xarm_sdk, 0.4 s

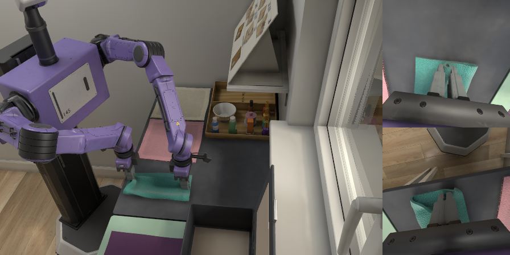R 353 -46 789, 0 0 -100, -35 94 0, 3. L 560 12 787, 0 0 -100, 35 -94 0, 12. Base. Camera 1075 -710 1829, -41 63 -66, 87 49 -7
right.set_servo_cartesian([353.2, -45.8, 788.9, -180.0, 0.1, -159.4])
right.set_gripper_position(31)
left.set_servo_cartesian([559.8, 11.7, 786.7, 179.9, 0.0, 20.4])
left.set_gripper_position(109)
base.move(0.0, 0.0, 0.0)

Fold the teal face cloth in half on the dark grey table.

right.set_servo_cartesian([343.3, -47.5, 810.3, -180.1, -0.1, -159.4])
right.set_gripper_position(32)
left.set_servo_cartesian([558.8, 13.5, 807.1, 179.9, 0.0, 20.4])
left.set_gripper_position(75)
base.move(-0.1, 0.0, 0.0)
